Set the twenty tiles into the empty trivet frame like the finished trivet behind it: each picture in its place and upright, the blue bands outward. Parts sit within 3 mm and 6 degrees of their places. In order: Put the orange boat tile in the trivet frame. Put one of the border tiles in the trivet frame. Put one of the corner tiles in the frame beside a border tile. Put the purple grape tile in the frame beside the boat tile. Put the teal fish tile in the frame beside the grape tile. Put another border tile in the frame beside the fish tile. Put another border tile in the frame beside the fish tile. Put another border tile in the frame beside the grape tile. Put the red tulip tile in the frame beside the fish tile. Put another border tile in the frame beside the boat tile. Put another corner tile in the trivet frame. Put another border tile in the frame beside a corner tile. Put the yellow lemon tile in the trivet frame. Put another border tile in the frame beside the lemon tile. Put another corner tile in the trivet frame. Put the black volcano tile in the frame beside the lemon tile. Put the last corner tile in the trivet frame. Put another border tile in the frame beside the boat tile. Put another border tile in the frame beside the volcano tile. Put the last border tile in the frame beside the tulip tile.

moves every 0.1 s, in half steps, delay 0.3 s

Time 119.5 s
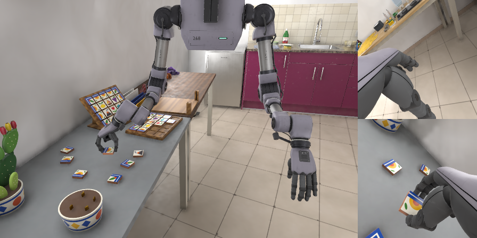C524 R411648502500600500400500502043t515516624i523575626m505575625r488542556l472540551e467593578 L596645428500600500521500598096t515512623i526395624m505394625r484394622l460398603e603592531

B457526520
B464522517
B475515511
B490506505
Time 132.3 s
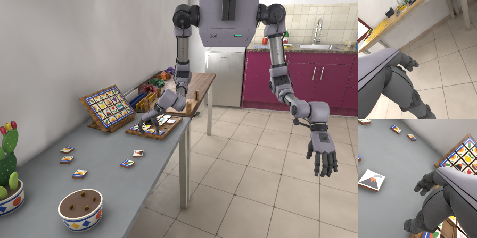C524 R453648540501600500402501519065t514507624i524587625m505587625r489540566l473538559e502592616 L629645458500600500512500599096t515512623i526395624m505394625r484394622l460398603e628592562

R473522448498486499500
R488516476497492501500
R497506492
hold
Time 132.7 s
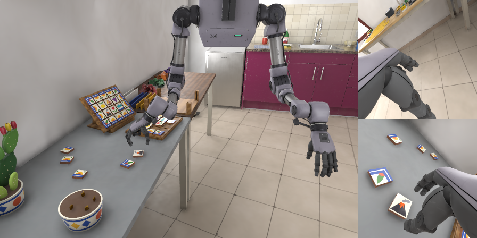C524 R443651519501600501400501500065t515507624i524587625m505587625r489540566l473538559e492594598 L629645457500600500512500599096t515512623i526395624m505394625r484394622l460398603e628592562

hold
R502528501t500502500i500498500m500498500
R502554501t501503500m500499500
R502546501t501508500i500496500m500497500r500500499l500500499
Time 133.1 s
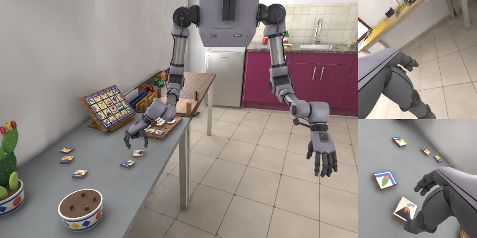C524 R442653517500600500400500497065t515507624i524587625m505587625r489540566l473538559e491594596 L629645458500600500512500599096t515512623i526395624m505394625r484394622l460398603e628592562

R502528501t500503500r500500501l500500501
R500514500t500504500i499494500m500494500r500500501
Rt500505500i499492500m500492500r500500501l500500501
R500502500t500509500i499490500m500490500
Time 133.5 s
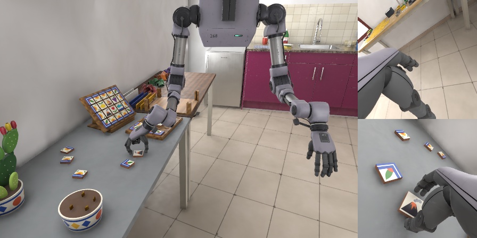C524 R442661517500600500400500498058t515512624i524584625m505585625r489540566l473538559e492594594 L629645458500600500512500599096t515512623i526395624m505394625r484394622l460398603e628592562

Rt500511500i499489500m500489500
Rt500501500i500499500m500500499r500500499
Rt501507499i500499500m500499499r500500498l500500498
R500498500t501513497i500497499m500497498r500500497
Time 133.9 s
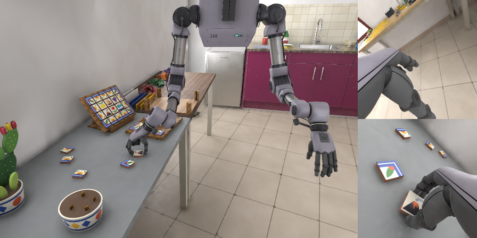C524 R442663517500600500400500497045t515516625i523576625m505577625r489540567l473538560e492594594 L629645458500600500512500599096t515512623i526395624m505394625r484394622l460398603e628592562

R500484500t501514498i500495499r500500497l500500497
R499468502t501515498i499491499m500492499r500500497
R501460507500502500500t501513498r500500497l500500498
R504456517501504498500r500500497l500500498
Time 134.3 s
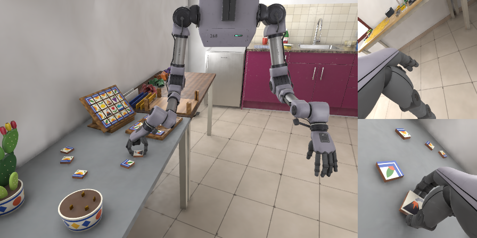C524 R442662517500600500400500498044t515518624i523577625m505577625r489540564l473538558e492594594 L629645458500600500512500599096t515512623i526395624m505394625r484394622l460398603e628592562

R510452539501508498500t501514497r500500497l500500498
R515450564500514500500
R522466595500518500500r500501497l500501498
R528486614500522500500
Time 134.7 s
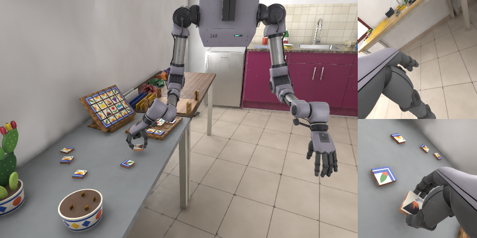C524 R443653520501600500400501500043t515517624i523576626m505576625r489540561l473538556e492594597 L629645458500600500512500599096t515512623i526395624m505394625r484394622l460398603e628592562

R531498622502524501500
R531502622502524501500r500501498l500501498
R530506620501524498500
R531508622501524498500
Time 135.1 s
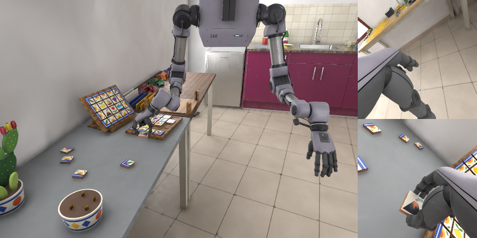C524 R448647542500600499401500514043t515517624i523575626m505576625r488541557l473539553e494592614 L629645458500600500512500599096t515512623i526395624m505394625r484394622l460398603e628592562

R527510610500522500500
R526514597502520501500
R517514569502514501500t502515498r500501500l500501499
R511512548500510500500
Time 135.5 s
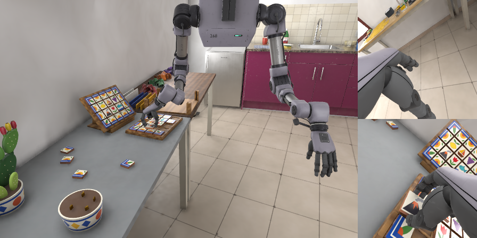C524 R455648568501600500405501532043t515517624i523575626m505576625r488542556l472539552e500584635 L629645458500600500512500599096t515512623i526395624m505394625r484394622l460398603e628592562

R506508524
hold
R500500500
hold
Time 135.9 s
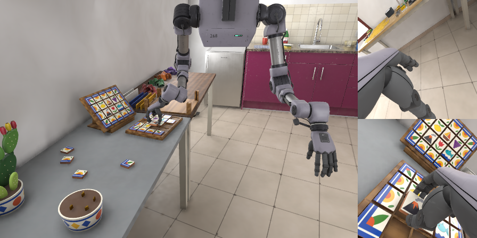C524 R458651582500600500409500541043t515517624i523575626m505576625r488543556l472540551e504577646 L629645458500600500512500599096t515512623i526395624m505394625r484394622l460398603e628592562

R500502500502500501500t501511499i500494499m500495499
R503514499506500511500t500504500i500498500m500498500
R503526497511500522500t500499500i500501500m500501500
R506524496509500516500
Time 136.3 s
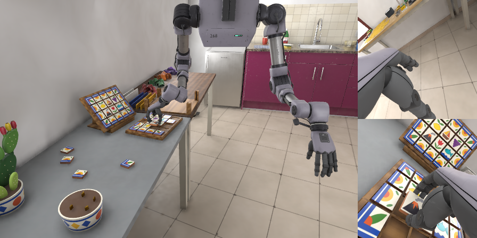C524 R459651582500600500409500541043t515517624i523575626m505576625r488543556l472540551e504577646 L629645458500600500512500599096t515512623i526395624m505394625r484394622l460398603e628592562

R503516499t500501500
R497510501t500501500
R498506499t500499500i500502500m500502500
R501502498t500495500i501507500m500506500r500499502l500499501
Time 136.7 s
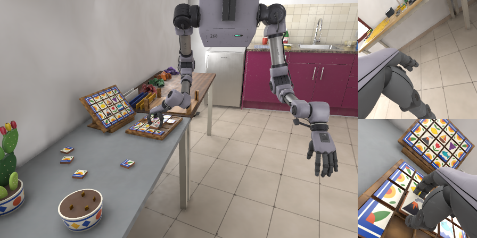C524 R459655582490599506410488541047t515515625i523577626m505577626r488543556l472540551e509580641 L630645458500600500512500599096t515512623i526395624m505394625r484394622l460398603e628592562

Rt500493500m500506500r500499505l500499504
Rt500496500r500497506l501497506
Ri500501500r500498507l501498506
R500496500498500499500r500499505l500499504
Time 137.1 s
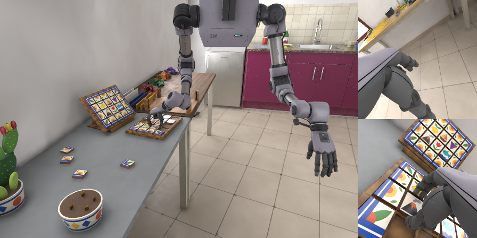C524 R459657582489599506410488541053t515513625i524581626m505581626r488542557l472540551e509580641 L629645458500600500512500599096t515512623i526395624m505394625r484394622l460398603e628592562

R497484501494500489500r500500504l500500503
R496470500489500478500t500498500i500502500m500502500
R491464490491494484500t500496500i500504500m500504500
R490466470498484495500
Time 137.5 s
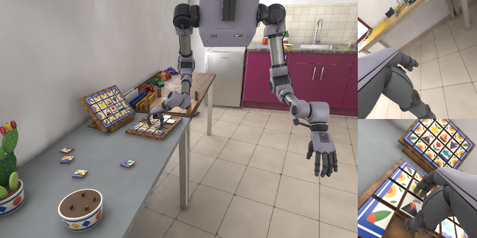C524 R459656582491599504409490541058t515510625i524583626m505583626r489540564l473538558e509580641 L629645458500600500512500599096t515512623i526395624m505394625r484394622l460398603e628592562

R484474438500470500500
R474482410500456500500
R463488388500446500500
R461494377500440500500
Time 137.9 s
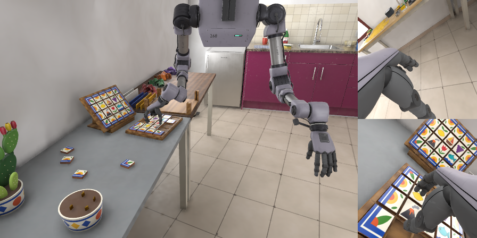C524 R457649577500600500406500533065t515507625i524587626m505587626r489540566l473538559e504577645 L629645458500600500512500599096t515512623i526395624m505394625r484394622l460398603e628592562

R461498370500438500500
R462500373500438500500
R461500372497438501500
R461500372497438501500
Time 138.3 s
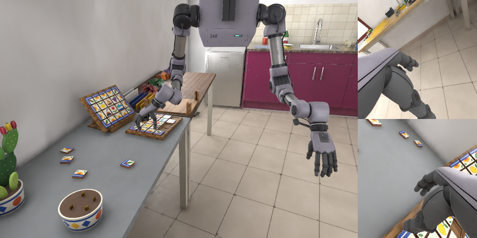C524 R449647552500600500400500492066t515507625i524587626m505587626r489540566l473538559e495584635 L629645458500600500512500599096t515512623i526395624m505394625r484394622l460398603e628592562

R459502370498436499500
R462506375498438499500
R463512382498442499500
R468518397500450500500
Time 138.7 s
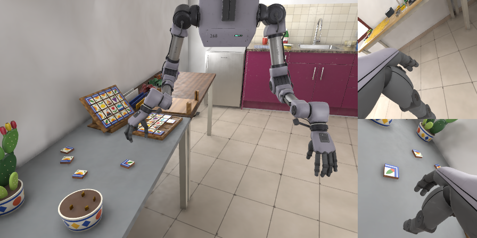C524 R441647524500600500415500447066t515507625i524587626m505587626r489540566l473538559e482588619 L629645458500600500512500599096t515512623i526395624m505394625r484394622l460398603e628592562

R477522424499462502500
R485522451497476501500
R494516478498488499500
hold
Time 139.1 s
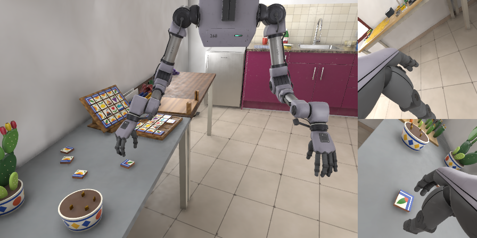C524 R433650500500600500443500418066t515507625i524587626m505587626r489540566l473538559e473589599 L629645458500600500512500599096t515512623i526395624m505394625r484394622l460398603e628592562

hold
hold
hold
hold
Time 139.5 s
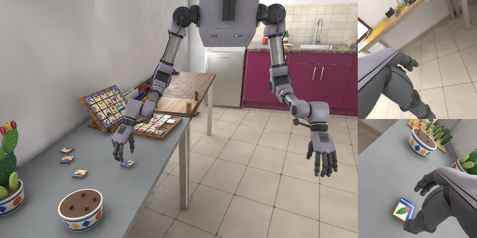C524 R432652495500600499450499413066t515507625i524587626m505587626r489540566l473538559e472589592 L629645458500600500512500599096t515512623i526395624m505394625r484394622l460398603e628592562

R502502501
hold
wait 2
R500530500t500503500i500498500m500497500
R500556500503500499500t500502500i500501500m500499500
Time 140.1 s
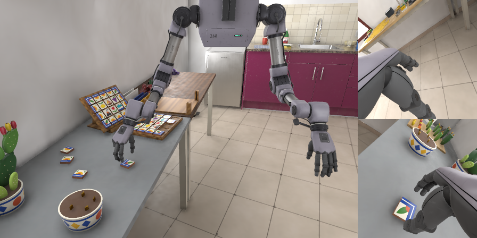C524 R432652496500600499450499413066t515507625i524587626m505587626r489540566l473538559e472589592 L629645458500600500512500599096t515512623i526395624m505394625r484394622l460398603e628592562

R503550499t500507500i500498500m500497500r500500499l500500499
R501528498t500502500m500498500r500500501l500500501
R499514502t500504500i500495500m500494500
R499508502t500505500i499493500m500492500r500500501l500500501
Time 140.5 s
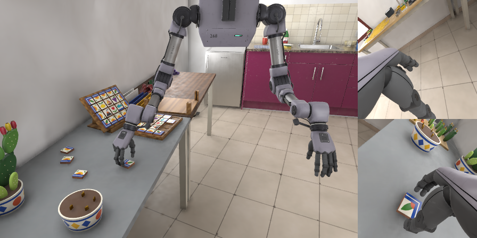C524 R432660496500600501450501413063t515508625i524587626m505586626r489540566l473538559e474590590 L629645458500600500512500599096t515512623i526395624m505394625r484394622l460398603e628592562

Rt500509500i499490500m500490500
Rt500510500i499489500m500488500
Rt500510500i499489500m500494500
Rt500501499i500498499m500498499
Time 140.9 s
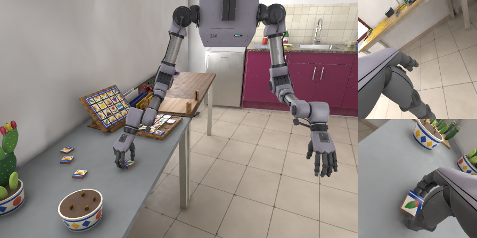C524 R432663496500600500450500413051t515514625i524581626m505579626r489540567l473538560e475590588 L629645458500600500512500599096t515512623i526395624m505394625r484394622l460398603e628592562

R502500501t501508498i500498499m500497498r500500498l500500498
R502486501500500500500t501513497i500495498m500494497r500500497
R500468500t501516498i500494499m500493498l500500497
R501460507500494500500t501515498i499492499m500492498r500500497
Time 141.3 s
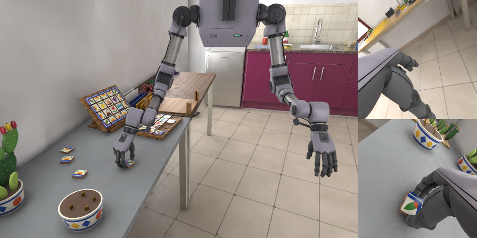C524 R432663496500600500450500413045t515515625i523575626m505576626r489540567l473538560e475590588 L629645458500600500512500599096t515512623i526395624m505394625r484394622l460398603e628592562

R506456517500486500500r500500497l500500498
R516452536500472500500l500500498
R525448557500456500500r500500497l500500498
R536464581500438500500
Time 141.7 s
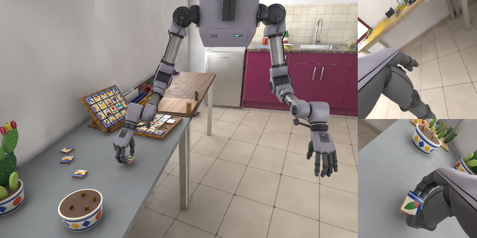C524 R433656497500600500453500412043t515517624i523575625m505575625r489540563l473538557e473590591 L629645458500600500512500599096t515512623i526395624m505394625r484394622l460398603e628592562

R544486595501426498500r500501497l500501498
R548496601501420498500
R546498600501420498500
R548500601501420498500r500501498l500501498
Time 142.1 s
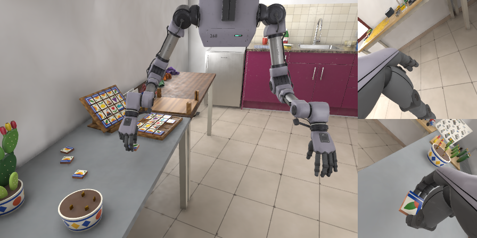C524 R439647511499600500489500401043t515517624i523575625m505575625r489540560l473538555e463584609 L629645458500600500512500599096t515512623i526395624m505394625r484394622l460398603e628592562

R546502600501420498500
R546500600501420496500
R546500600501420496500r500501499l500501499
R545500602501420498500
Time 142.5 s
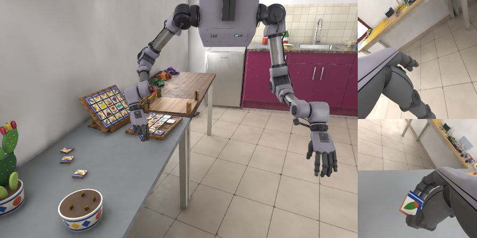C524 R450647533498600500547501412043t515517624i523575625m505575625r488542557l473539553e447567625 L629645458500600500512500599096t515512623i526395624m505394625r484394622l460398603e628592562

R547500603501420498500
R547500603503420499500
R547502603503420499500
R547502603503420499500
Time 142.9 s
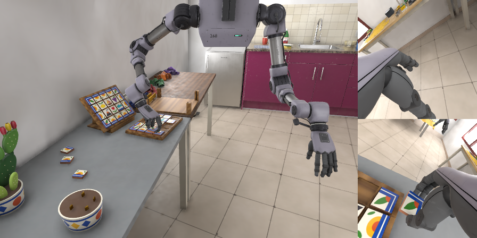C524 R460647555499600499589501454043t515517624i523575625m505575625r488543556l472540551e437552629 L629645458500600500512500599096t515512623i526395624m505394625r484394622l460398603e628592562

R545502602503420499500
R544502600503420499500
R546504600502420501500
R546506600500420500500
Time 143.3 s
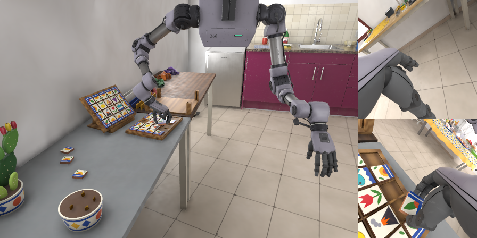C524 R471647577500600499599501513043t515517624i523575625m505575625r488543556l472540551e440551635 L629645458500600500512500599096t515512623i526395624m505394625r484394622l460398603e628592562

R546510600502422501500
R541512587501432503500
R536514572502444501500
R526512553504458501500
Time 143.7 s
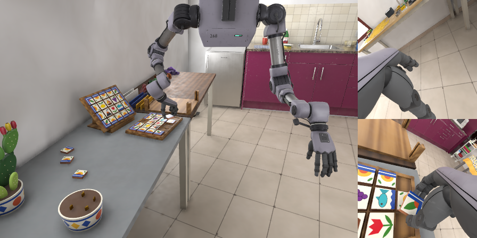C524 R481648599501600498574501567043t515517624i523575625m505575625r488543556l472540551e461560649 L629645458500600500512500599096t515512623i526395624m505394625r484394622l460398603e628592562

R516510535503472503500
R508506518
R503502508502496501500
hold
